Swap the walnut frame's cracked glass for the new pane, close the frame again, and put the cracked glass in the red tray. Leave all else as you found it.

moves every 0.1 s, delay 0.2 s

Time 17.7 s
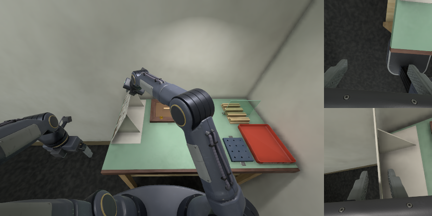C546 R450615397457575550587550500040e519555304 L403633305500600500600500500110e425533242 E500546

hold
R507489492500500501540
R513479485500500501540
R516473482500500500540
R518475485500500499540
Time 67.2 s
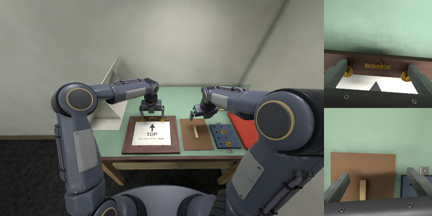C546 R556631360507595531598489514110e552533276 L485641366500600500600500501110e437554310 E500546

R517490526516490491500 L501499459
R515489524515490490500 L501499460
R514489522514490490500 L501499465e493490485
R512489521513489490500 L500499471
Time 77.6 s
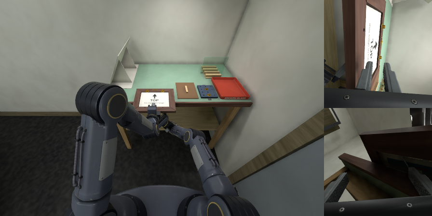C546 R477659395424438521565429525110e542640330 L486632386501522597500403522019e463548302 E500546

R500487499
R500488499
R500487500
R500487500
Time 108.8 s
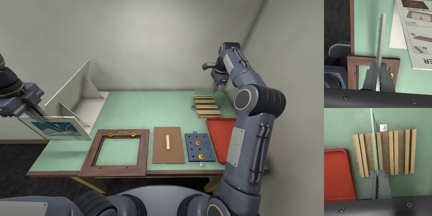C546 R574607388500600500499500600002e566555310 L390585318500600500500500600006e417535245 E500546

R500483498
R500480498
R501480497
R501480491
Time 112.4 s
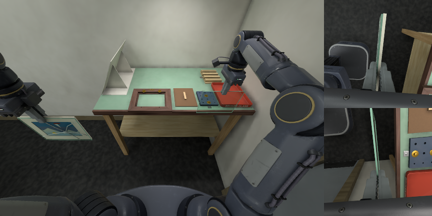C546 R575591365500600500500500600002e571540290 L390585319500600500500500600006e418535249 E500546

B468511500
B476508501
B485506501
B493503500
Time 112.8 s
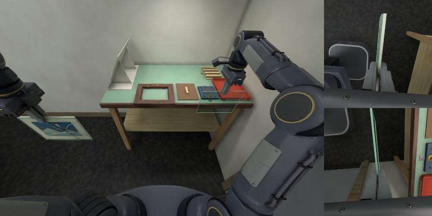C546 R575591365500600500500500600002e571540289 L390585319500600500500500600006e418535247 E500546

hold
hold
hold
hold
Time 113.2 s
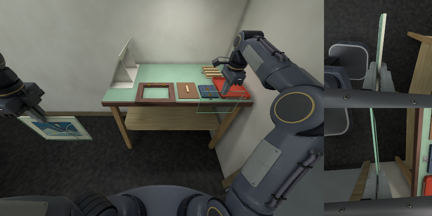C546 R575591365500600500500500600002e570540287 L390585319500600500500500600006e417535246 E500546

L500499498
hold
hold
hold
R489500505506496503500
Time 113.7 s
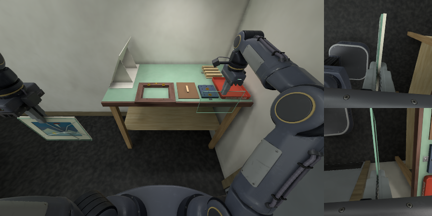C546 R575591365500600500500500600002e570540287 L390586319500600500500500600006e417535245 E500546

R478501512512492506500
R469502515515490507500
R466503515515490507500
R462503516515490508500
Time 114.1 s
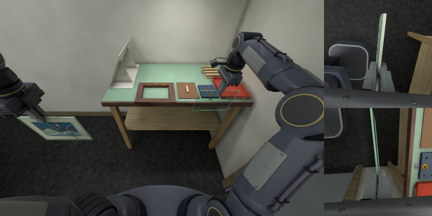C546 R569592368495599510493490599002e571539285 L390586318500600500500500600006e417535245 E500546

R460504516514491509500
R458504515514491509500
R457504514515492509500
R455503513516493509500
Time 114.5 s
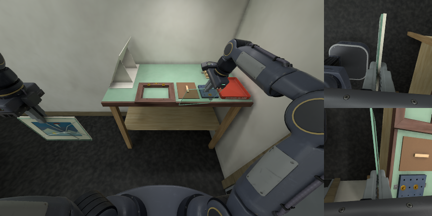C546 R554594375481594528483469593002e572537281 L390586319500600500500500600006e417535246 E500546

R454504513516494510500
R453505512516495510500
R453507511516497510500
R454508509517499509500
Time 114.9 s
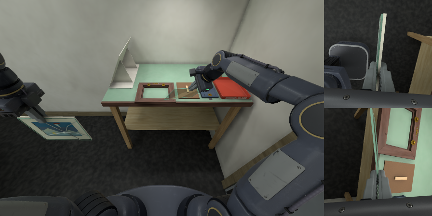C546 R535596381466582545479446582002e572537279 L390586319500600500500500600006e417535246 E500546

R454510509517500509500
R458511509517502509500
R462512510517505508500
R468512509516508506500
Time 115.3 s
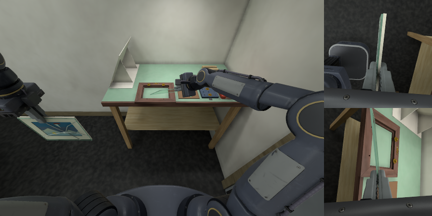C546 R516600386456565562486427567002e571537280 L390586319500600500500500600006e417535246 E500546

R473512508515509504500
R478511507515510502500e452497509
R485510507515512500500e448500507
R492509505514514498500e447502504
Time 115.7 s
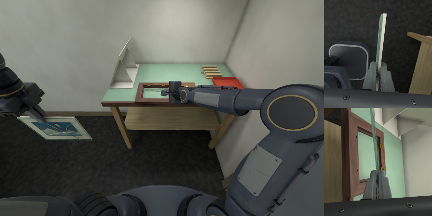C546 R503606390460546579499413550002e561537285 L390586319500600500500500600006e417535245 E500546

R496509503513514497500e447505503
R500508501512514496500e448508501
R502508499512514495500e450511500
R504509497511515494500e451514499
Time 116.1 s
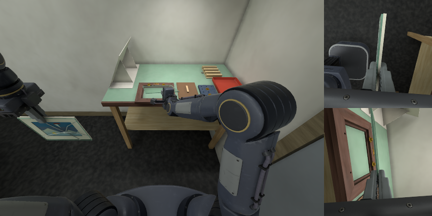C546 R500610392477531592504406533002e540537286 L390586319500600500500500600006e417535245 E500546

R506507495510514494500
R505504496506509496500
hold
hold
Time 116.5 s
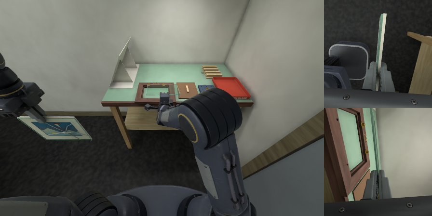C546 R501613391499518598500402518002e521542286 L390585319500600500500500600006e417535245 E500546

R501499499501500500500
hold
R500499499
hold
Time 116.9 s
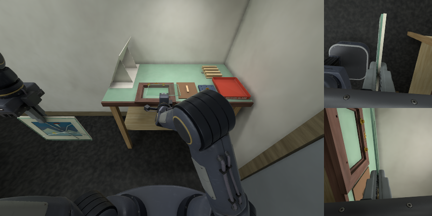C546 R502613391500518598500402518002e518543286 L390585319500600500500500600006e417535245 E500546

R499501500501500500500
R489511507502500500500
R478522514503500500500
R472528517503500500500
R473528516503500500500
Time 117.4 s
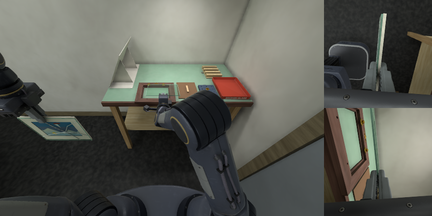C546 R500615392500517599500401517002e516545287 L390585319500600500500500600006e417535246 E500546

R480525512
R487523508502500500500
R494519503
R499516500
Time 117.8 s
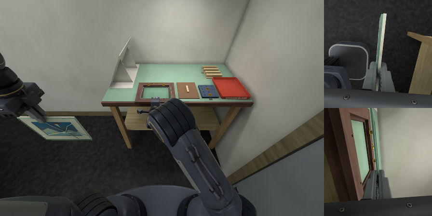C546 R489627399501514599500401514002e504557295 L390585318500600500500500600006e417535245 E500546

R501511499
R501510499
R501508499
R501508499
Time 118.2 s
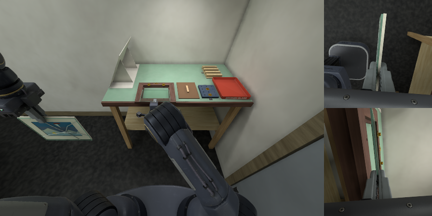C546 R488635400501513599500401513002e501563298 L390585318500600500500500600006e417535245 E500546

R501504499
hold
hold
R501500499500500500512
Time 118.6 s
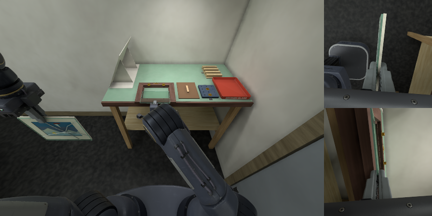C546 R487638400501513599500401513002e500565300 L390585318500600500500500600006e417535245 E500546

hold
hold
hold
R501499499
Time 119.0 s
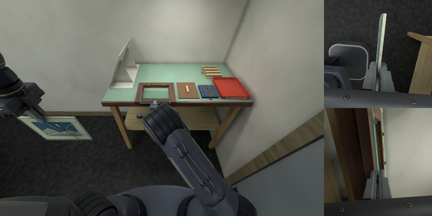C546 R487638400501513599500401513002e500565300 L390585319500600500500500600006e417535245 E500546

hold
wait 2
R501498493499500500540
R501499486499500500540
R501502483497500500540
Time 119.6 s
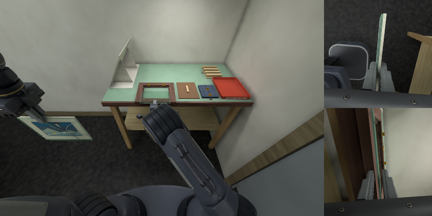C546 R487638400501513599500401513014e500565300 L390585319500600500500500600006e417535245 E500546

R501508484493500500540
R500514487489500500540
R501519487485500500540
R501522488483500501540
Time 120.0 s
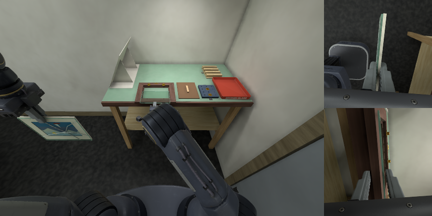C546 R487640394501520598500402520035e500562297 L390585319500600500500500600006e417535245 E500546

R502522488483500501540
R501515492489500500540
R500505496496500500534
hold
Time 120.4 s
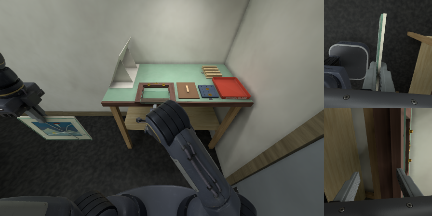C546 R488649389500541591500409541074e503559296 L390585319500600500500500600006e417535245 E500546

R501499499
hold
hold
hold
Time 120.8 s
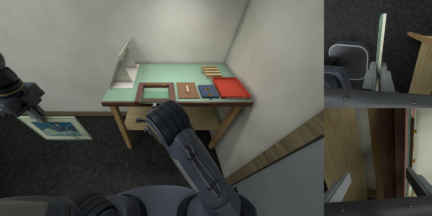C546 R487650389500542591500409542101e503559296 L390585319500600500500500600006e417535246 E500546

R501500505
R501501512
R501502516
R501501517
R501501518
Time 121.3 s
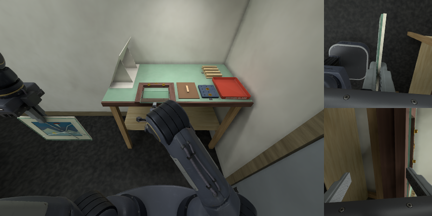C546 R487650392500542591500409542100e503560297 L390585319500600500500500600006e417535246 E500546

R501500517
R501500516e503507510
R501499514
R501500513
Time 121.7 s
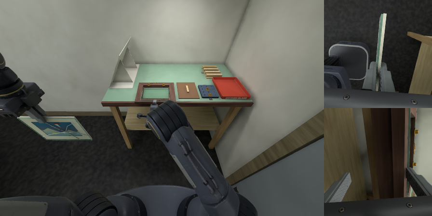C546 R487651399500542591500409542100e503564301 L390585319500600500500500600006e417535245 E500546

R501499510
R501499508
R501499507
R501499506
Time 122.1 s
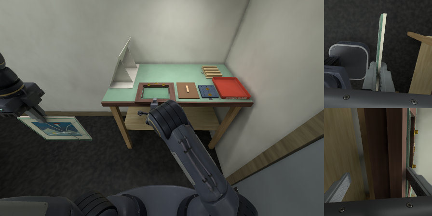C546 R487651405500542591500409542100e504566304 L390586319500600500500500600006e417535245 E500546

R501499505
hold
hold
hold
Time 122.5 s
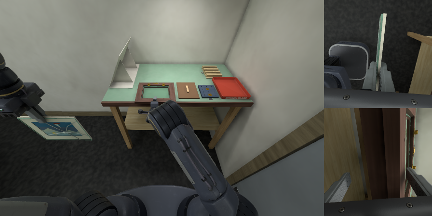C546 R487651407500542591500409542101e504567305 L390586318500600500500500600006e417535245 E500546

R502495489
R503492478
R503489468
R503488464
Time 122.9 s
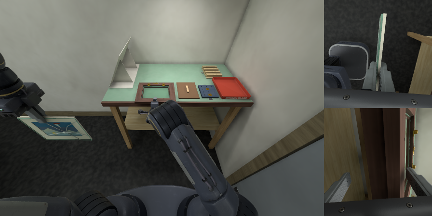C546 R488650405500542591500409542101e504567304 L390586318500600500500500600006e417535245 E500546

R502483461500500501500
R501477462501500502500
R500467471502499504500e516472477
R500458484503499506500
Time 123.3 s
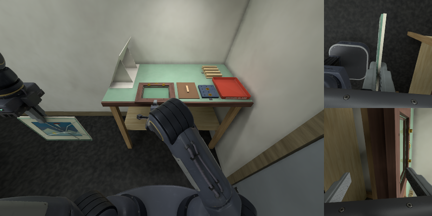C546 R488645390500542591501409542101e505558296 L390586319500600500500500600006e417535245 E500546

R500449495503498508500
R499447500503497509500
R502455502501496508500 L503499500501501500500
R507469500497496506500 L506500502502502499500
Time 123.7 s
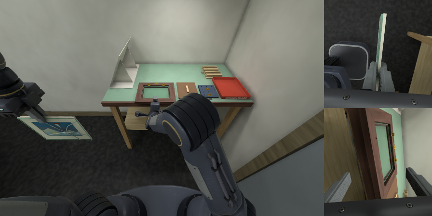C546 R488627385494538592508408539101e513546287 L390586319500600500500500600006e417535246 E500546

R514492496492495502500 L514502507505504497500
R519512491487494499500 L523504513508507496500
R525526487484494497500 L532505518511510494500
R528531485482494496500 L538506522512512493500
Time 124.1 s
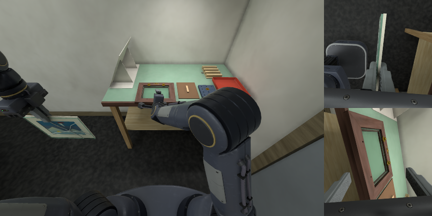C546 R491619384486544589511412546101e525539282 L393587321503600504504496600006e417535245 E500546

R530531482482495496500 L543506524513512492500
R532528481482495496500 L545505524514511491500
R535522479482496497500 L548504524515511490500
R538515477481496498500 L551502524515510490500
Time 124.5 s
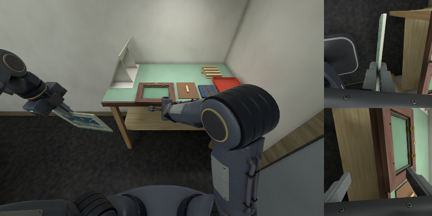C546 R502631378482565574502425566101e531537283 L408590330514597520519478596006e415536242 E500546

R541506476481497498500e497497489 L554501524515509490500
R544498476481497498500e499496490 L556500523515508490500
R546490477482497499500e505496491 L557500522515507489500
R548485478483498499500 L557499522515505489500
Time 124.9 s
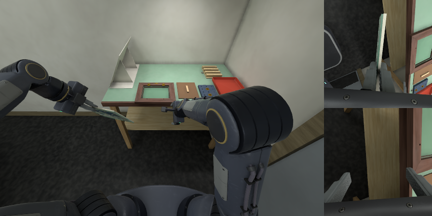C546 R518636369481583553496445584101e532536280 L429592341531588536527455585006e413537241 E500546

R550482479484499497500 L556499522515503489500
R551479480485500496500 L556499523514501490500
R552479482486502495500e507498500 L555501524514498490500
R552479482486503494500e504500503 L554504526514495491500
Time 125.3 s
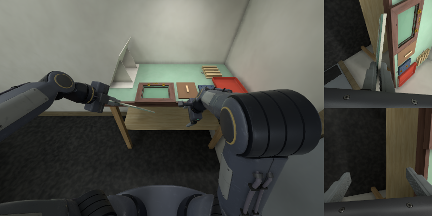C546 R537630360482593532492467594101e536534276 L452592350545573551523435573006e414537243 E500546

R553478482486504493500e502501505 L549509527513491493500
R553478482487504492500e503502507 L543513528512488496500
R552478482488505492500e502503509 L534517527511486499500
R550479483488506492500 L527520526510484501500
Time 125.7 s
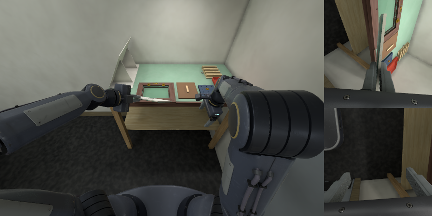C546 R558622353490599513495486599101e539533276 L473595361547558567510421561006e420534252 E500546

R531486489492504494500 L517520523508483504500e547494528
R512494496 L512518519507483506500e554496523
L505517516507484508500e557500518
L502517513507484509500e557504515
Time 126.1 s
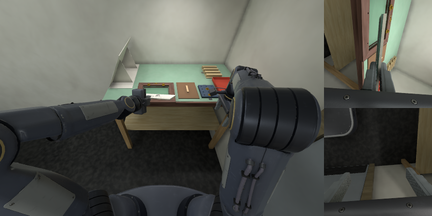C546 R574615347499600500500500600101e540534279 L482604372528550582500414552006e436531264 E500546

L500517511505487508500e548507515
L499518509504490506500e539508517
L499521509503495503500
L499522508502498501500
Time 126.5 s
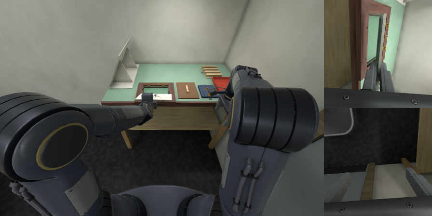C546 R574615347500600500500500600101e540534280 L483612378504545589500411545006e458532271 E500546

L499514505
hold
hold
L500498498
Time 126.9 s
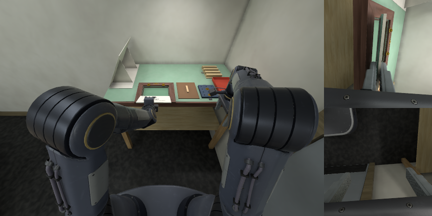C546 R574615347500600500500500600101e540534280 L483620381501544590500410544006e465535278 E500546

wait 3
R499500499
hold
hold
R499499499
